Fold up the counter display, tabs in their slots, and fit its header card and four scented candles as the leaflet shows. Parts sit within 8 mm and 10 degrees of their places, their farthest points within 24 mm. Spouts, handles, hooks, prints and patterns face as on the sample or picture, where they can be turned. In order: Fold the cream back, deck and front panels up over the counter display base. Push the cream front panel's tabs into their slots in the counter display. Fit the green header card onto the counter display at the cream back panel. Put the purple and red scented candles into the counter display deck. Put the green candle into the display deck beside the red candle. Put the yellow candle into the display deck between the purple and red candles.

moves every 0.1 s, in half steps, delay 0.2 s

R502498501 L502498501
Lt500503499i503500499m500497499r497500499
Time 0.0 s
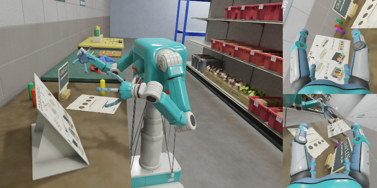C520 R407576607530509405405514472126t500427623i572500623m500572623r428500623e451606677 L465575471408512537539529587126t500573623i573500623m500427623r427500623e559618482

Lt500512494i512500494m500488494r488500494
Lt500523485i523500485m500477485r477500485
Lt500527480i528500479m500472479r472500479
Lt500521482i523500480m500477480r477500480
hold
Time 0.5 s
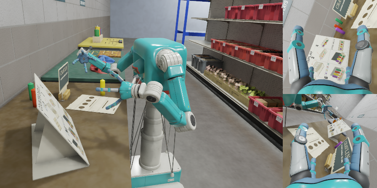C520 R407576607530509405405514472126t500427623i572500623m500572623r428500623e451606677 L466575471408512537539529587126t500588615i587500616m500413616r413500616e559618482

Lt500505494
hold
Rt500501500i499500500m500499500r501500500
R497494505503500502500t500509500i491500500m500491500r509500500
R490490513511498504500t500512500i488500500m500488500r512500500
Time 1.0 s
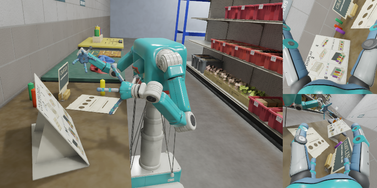C520 R407576607530509405405514472126t500427623i572500623m500572623r428500623e451606677 L466575471408512537539529587126t500605599i604500601m500396601r396500601e559618482

R488488516519496507500t500511500i489500500m500489500r511500500
R488488516523496509500t500508499i490500499m500490499r510500499
R494490510526496511500t500506500i490500500m500490500r510500500
R501492503528494512500t500505500i489500500m500489500r511500500
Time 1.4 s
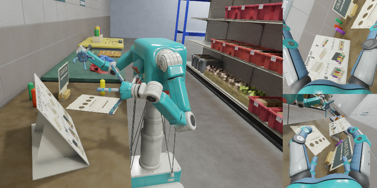C520 R405575610531517406405513471109t500438623i561500624m500561624r439500624e448602679 L465575471408512537539529587126t500605599i604500600m500396600r396500600e559618482

R509496493528494512500t500506500i488500500m500488500r512500500
R514500485528494512500t500507500i489500500m500489500r511500500
R517502482526496511500t500508500i496500500m500496500r504500500
R518502481523496509500t500508500i495500500m500495500r505500500
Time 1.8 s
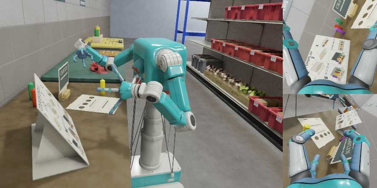C520 R405575611532538413405511470091t500445623i550500623m500550623r450500623e443594682 L465575471408512537539529587126t500605599i604500600m500396600r396500600e559618482

R518502481518496506500t500508500
R516502484513498505500t500501500i491500499m500491499r509500499
R511500490509498505500t500513498i475500494m500475494r525500494
Rt500505499i494500499m500494499r506500499
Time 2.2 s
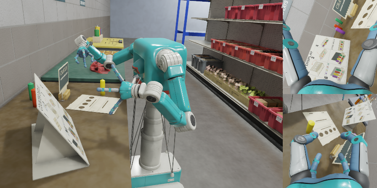C520 R408576607532555423406510469075t500455623i543500623m500543623r457500623e439590681 L466575471408512537539529587126t500605599i604500600m500396600r396500600e559618482

Rt500501500i506500501m500506501r494500501
Rt500496501
hold
hold
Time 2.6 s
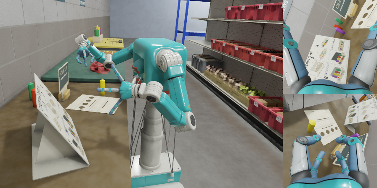C520 R410577605531558425406509468057t500462622i532500622m500532622r468500622e439589680 L465575471408512537539529587126t500605599i604500600m500396600r396500600e559618482

hold
R503496499
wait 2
R502496501
B498500502
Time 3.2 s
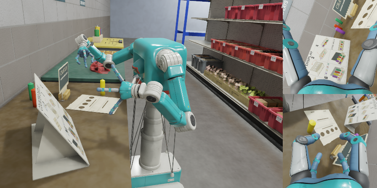C520 R410577605531558425406509468069t500458623i541500623m500541623r459500623e439589680 L466575471408512537539529587126t500605599i604500600m500396600r396500600e559618482

B493500508
B485500517
R504496500500500500500 B477500525
L507496500 B470500533
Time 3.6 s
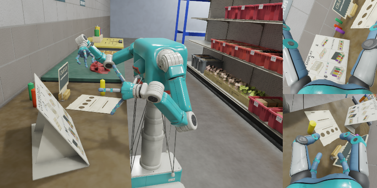C520 R411577604532558425406510467069t500458623i541500623m500541623r459500623e440589680 L468575471408512536538529588126t500605599i604500600m500396600r396500600e561618483

R503496499 B464500543
B458501551
L502496501 B452501560
B446501570
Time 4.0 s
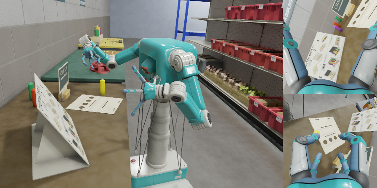C520 R424576599539558428409510459069t500458623i541500623m500541623r459500623e445589677 L493575471405512528530529591126t500605599i604500600m500396600r396500600e581617490

R503498499 L504496500 B441501579
R503498499 B437501587
R501498498 L503498499 B435500595
B432499601
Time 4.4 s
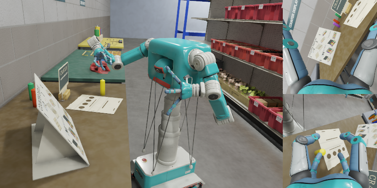C520 R447576593548558435416510447069t500458623i541500623m500541623r459500623e456589673 L534575476402512514517529594126t500605599i604500600m500396600r396500600e616617506

B430499603
B431501602
L498500499500498500500 B430499606
B431499606
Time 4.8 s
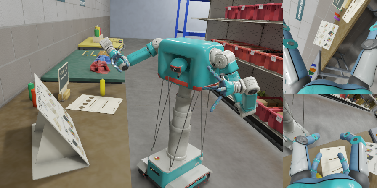C520 R477576586561558446429509430069t500458623i541500623m500541623r459500623e468589666 L587575489401512493497529596126t500605599i604500600m500396600r396500600e660617536

R501496503 B433501600
B434500600
L499496502 B437500598
B441501592
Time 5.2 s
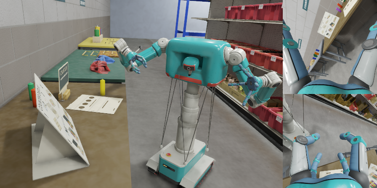C520 R509576584571558461446510416069t500458623i541500623m500541623r459500623e482589661 L636575514405512471475529592126t500605599i604500600m500396600r396500600e697618576

B445501588
B449501583
L497498501 B455502576
R498500499 B461503569
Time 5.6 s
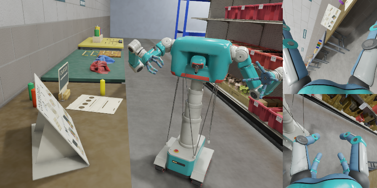C520 R534576587577558474462510408069t500458623i541500623m500541623r459500623e495589658 L672575542412512454459529586126t500605599i604500600m500396600r396500600e722618615

R498500499 B467503563
B474504555
R498498499 L498498499 B482504545
L498500496500502500500 B490505532
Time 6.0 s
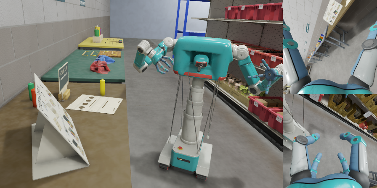C520 R550576592579558483473509404069t500458623i541500623m500541623r459500623e503589658 L692575562418512445450530581126t500605599i604500600m500396600r396500600e734618642

R497498501 B498505517
L497498498 B505506502
L498498496 B512506489
R497498501 B520506477
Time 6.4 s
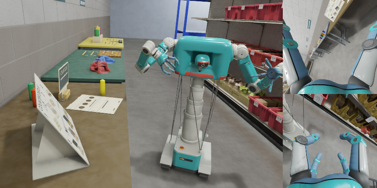C520 R557576588581558489480509403069t500458623i541500623m500541623r459500623e506589651 L701575568421512439444530578126t500605599i604500600m500396600r396500600e738618654

B528505466
R498500499 B534504456
L498498496 B540502448
L498498499 B546500444
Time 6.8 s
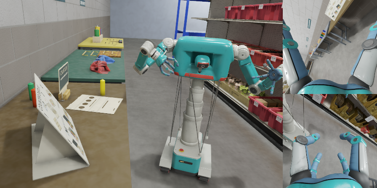C520 R553576578580558488479509403069t500458623i541500623m500541623r459500623e504589642 L696575557421512440445530578126t500605599i604500600m500396600r396500600e735618645

R498498499 B552498444
B558496444
L498498499 B562495445
B566493449
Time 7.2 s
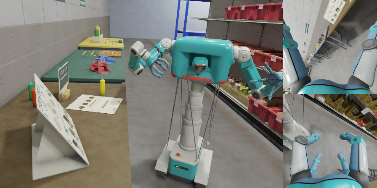C520 R535576566579558479468509406069t500458623i541500623m500541623r459500623e494589636 L675575529415512449454530584126t500605599i604500600m500396600r396500600e725618614

B569492452
B570491456
B572491464
B572490471
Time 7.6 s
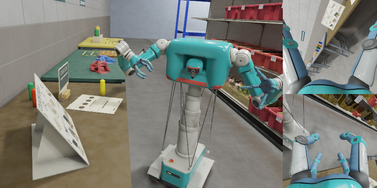C520 R509576555574558467453510412069t500458623i541500623m500541623r459500623e481589630 L641575495407512464469530590126t500605599i604500600m500396600r396500600e705618572

L500498500 B571490473
B568490477
B566489482
B564489484
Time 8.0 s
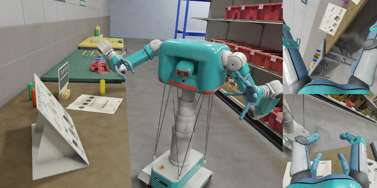C520 R481576544568558456440509420069t500458623i541500623m500541623r459500623e464589623 L603575465403512478482530594126t500605599i604500600m500396600r396500600e677618532

R501498498 L502498501 B562489485
B557489488
B551489492
B545488495
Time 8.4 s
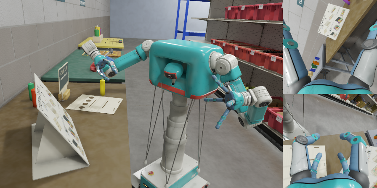C520 R457577536563558449432510427069t500458623i541500623m500541623r459500623e449589617 L569575444401512489493530595126t500605599i604500600m500396600r396500600e649618501

B538488499
B532488503
B525487508
B517487512
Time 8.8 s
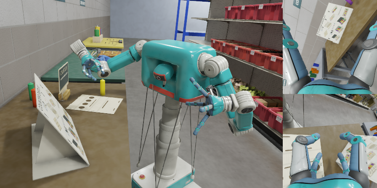C520 R440576532559558444427510433069t500458623i541500623m500541623r459500623e437589613 L545575432401512497500530596126t500605599i604500600m500396600r396500600e628618481

B509486516
hold
hold
hold
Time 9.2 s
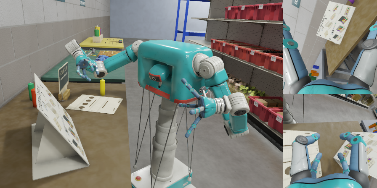C520 R435576529559558444426510433069t500458623i541500623m500541623r459500623e432589610 L539575428401512497501530596126t500605599i604500600m500396600r396500600e620618475

hold
hold
hold
R489504503506498506500e489482510 L489502510496504495500 B500500500
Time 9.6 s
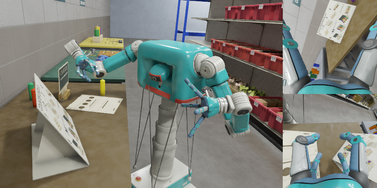C520 R435576527560558445427510432069t500458623i541500623m500541623r459500623e430589607 L542575428401512496499530596126t500605599i604500600m500396600r396500600e622618477

R475514506512498512500e481464517 L475506518492510490500
R465522507516496516500e480462509 L463510522488514486500
R463524511518496520500e481458505 L461514530485514482500
R459530510522496525500e479452504 L456516534484516479500
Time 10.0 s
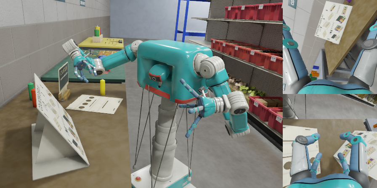C520 R431579527557565449428510432069t500458623i541500623m500541623r459500623e428585609 L537576430401517500505533594126t500605599i604500600m500396600r396500600e621617475

R456536507524494526500e481448500 L449516535481520477500
R455540506525494524500e484452495 L446518536481522477500
R456540504525496524500e490466485 L449516535481520477500
R460546502524496526500e495480476 L452516534481520477500
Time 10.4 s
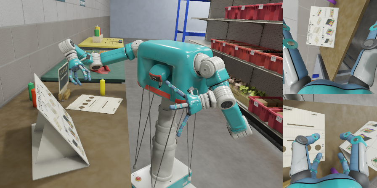C520 R422587529546581464429509430069t500458623i541500623m500541623r459500623e424575609 L527581438406533509524543587126t500605599i604500600m500396600r396500600e619614467

R464546497524494526500e495474476 L453516535481520477500
R470546496524494526500e495472476 L455514533482520475500
R472546497524496526500e499480471 L455514533482520475500
R474542496523496523500 L456514532481520477500
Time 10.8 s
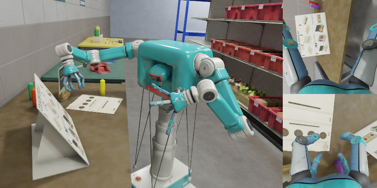C520 R413598530530594482430509429069t500458623i541500623m500541623r459500623e422568605 L516586446415551517544549575126t500605599i604500600m500396600r396500600e613608456

R479538497518496520500 L457514530481520477500
R485540498512496514500 L457514530481520477500
R486542501507498509500 L455514533483520478500
R488542500 L450516538483520478500
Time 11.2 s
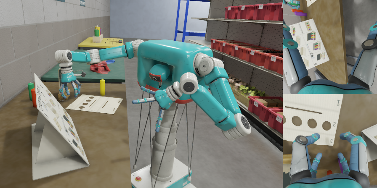C520 R407608530514599498432509428069t500458623i541500623m500541623r459500623e423565599 L507590452429568520563549560126t500605599i604500600m500396600r396500600e602601444

R496536500 L442520542481520477500
R499520502500500500500 L432524548481520477500e391482491
R499504502 L426528554483520478500e384486503
L428528555481520477500e386480511
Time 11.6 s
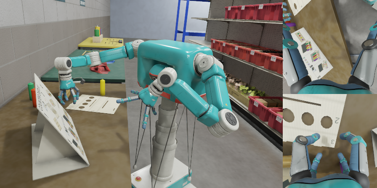C520 R405617529512599500432508428069t500458623i541500623m500541623r459500623e424569597 L495595460445581519579544543126t500605599i604500600m500396600r396500600e585593437

L432526552480520479500e393472516
L436524548480520479500e404458513
L441526544481520477500e410450514
L445524542481520477500e414442519
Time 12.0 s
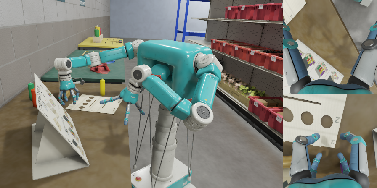C520 R404617529512599500432508427069t500458623i541500623m500541623r459500623e424569597 L479602472463592514591534524126t500605599i604500600m500396600r396500600e560589439

L448522541483518478500e414448531
L449522539483518478500e417456541
L450524538481520477500e420452548
L457522533482520480500e427456552
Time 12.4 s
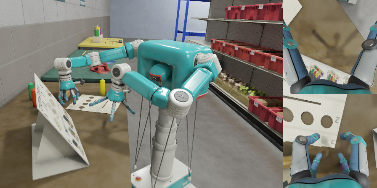C520 R405617529512599500432508427069t500458623i541500623m500541623r459500623e424569597 L467608481481598504598519507126t500605599i604500600m500396600r396500600e540577444

L465522528483518481500e441464553
R503496499 L472526523489512487500e455474545
L475528518492506493500
L483532513
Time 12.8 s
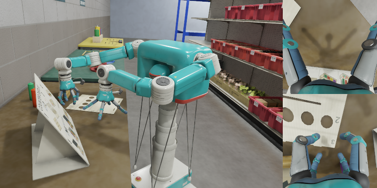C520 R404617530512599500432508428069t500458623i541500623m500541623r459500623e424569597 L458614487497600493600503491126t500605599i604500600m500396600r396500600e524568455

L489530510500502500500
L497520505
hold
hold
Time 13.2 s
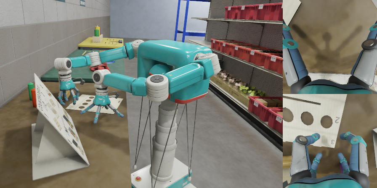C520 R405617529512599500432508428069t500458623i541500623m500541623r459500623e424569597 L454621490499600491599500489126t500605599i604500600m500396600r396500600e520568462

hold
hold
hold
L503494502
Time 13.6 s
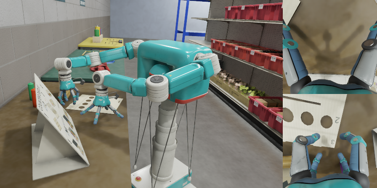C520 R405617529512599500432508428069t500458623i541500623m500541623r459500623e424569597 L454621490499600491599500489126t500605599i604500600m500396600r396500600e520568462

hold
hold
hold
R494502518503494499500 L488504509498502499500
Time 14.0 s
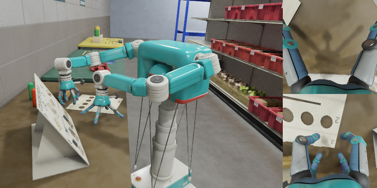C520 R405617529512599500432508428069t500458623i541500623m500541623r459500623e424569597 L455621490499600491599500489126t500605599i604500600m500396600r396500600e520568462

R489504533507488500500 L474510517498504499500
R487504537506488501500 L469512521500504500500
R490504529504490500500 L476512516500504500500
R495510516503494499500 L489516510
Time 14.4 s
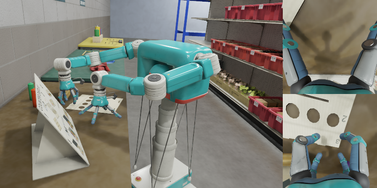C520 R403618534512599504436511424069t500458623i541500623m500541623r459500623e424569599 L451623492499600490599499487126t500605599i604500600m500396600r396500600e517568465

R499516506 L496520502
R502518501 L499520497496500502500
R503514499 L501514494492500502500
R500512500 L502516492487500502500
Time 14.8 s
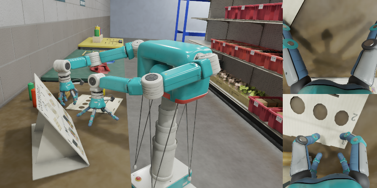C520 R402621537512599506439512422069t500458623i541500623m500541623r459500623e423570601 L448627493499600490599499486126t500605599i604500600m500396600r396500600e515569471

R499510502 L502522492486500501500
R500508500 L503526490483500501500
L502530489481498500500
R500504500 L502530489481498500500
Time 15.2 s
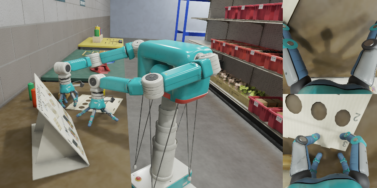C520 R402624537512599506439512422069t500458623i541500623m500541623r459500623e424571600 L448627493498599489599501485126t500605599i606500598m500396600r396500600e515569471

Rm500501500 Li499500502
hold
hold
R505502499
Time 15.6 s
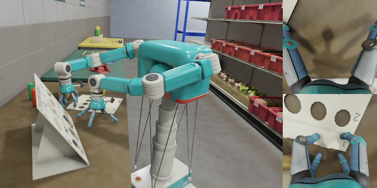C520 R402624537512599505439511422069t500458623i541500623m500541623r459500623e424572600 L447628493497599490599501485126t500605599i606500598m500396600r396500600e515569470

R511502497 Li498500502
R514502497m500501501 Li498500503
R513502498
R513502498m500501501
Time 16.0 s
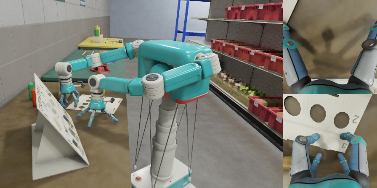C520 R403624537512599505438511422069t500458623i541500623m500541623r459500623e424572601 L447628493497600490599501484126t500605599i606500598m500396600r396500600e515569470

R513500498
R511496497500496496500
R509490496499494495500 Li497500504
R505484499492492493500m500495500
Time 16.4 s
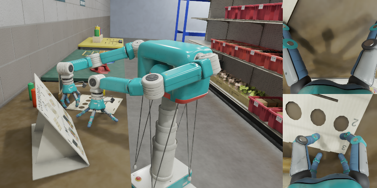C520 R405624537511599505438511423073t500458623i541500623m500546624r459500623e424572602 L447628493497600490599501484126t500605599i606500598m500396600r396500600e515569470

R504478500485492491500m500492500
R504476500478494489500m500491499
R507476500477496488500m500489499 Li496500505
R507478500474494489500m500488499
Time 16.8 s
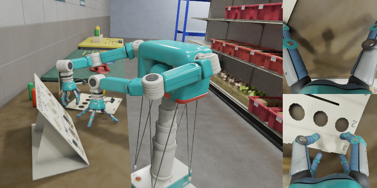C520 R405621537515599498440508420076t500458623i541500623m500548624r459500623e424572604 L447628493497600491599501484126t500605599i606500598m500396600r396500600e515569470

R509482501473496491500m500487499
R510488499476500493500m500487498
R511492497479506492500m500486498e503508534
R515494495486518492500m500486498
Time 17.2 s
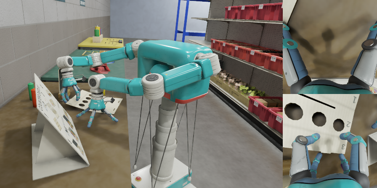C520 R406617537521596480441496420075t500458623i541500623m500547624r459500623e424574612 L448628493497600491599501484126t500605599i606500598m500396600r396500600e515569470

R516496493493528491500m500486498 Li495500506
R512496491498530492500m500486498
R508496491500530493500m500486498
R502496485501526494500
